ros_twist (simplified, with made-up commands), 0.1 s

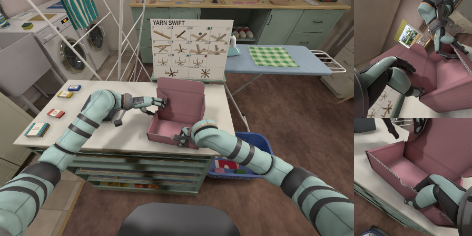R 404 14 12, -21 38 -90, 98 4 -21, 0, tips 14 28 104, 16 39 103, 4 37 99. L 507 111 99, 24 -49 -84, -18 83 -54, 46, tips 13 -10 104, 18 -68 106, 4 -70 106. Base. Camera 110 5 552, 62 4 -78, 6 -100 0

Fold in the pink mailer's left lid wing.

right_twist: {linear: {x: 0.000, y: 0.000, z: 0.000}, angular: {x: 0.00, y: 0.00, z: 0.00}}
right_gripper: {position: 0.000}
right_thumb: {thumb_x: 0.000, thumb_y: 0.000, thumb_z: 0.000}
right_index: {index_x: 0.000, index_y: 0.000, index_z: 0.000}
right_middle: {middle_x: 0.000, middle_y: 0.000, middle_z: 0.000}
left_twist: {linear: {x: -0.129, y: 0.022, z: 0.008}, angular: {x: 0.19, y: 0.29, z: 0.21}}
left_gripper: {position: 0.047}
left_thumb: {thumb_x: 0.000, thumb_y: 0.000, thumb_z: 0.000}
left_index: {index_x: 0.000, index_y: 0.000, index_z: 0.000}
left_middle: {middle_x: 0.000, middle_y: 0.000, middle_z: 0.000}
cmd_vel: {linear: {x: 0.000, y: 0.000}, angular: {z: 0.00}}
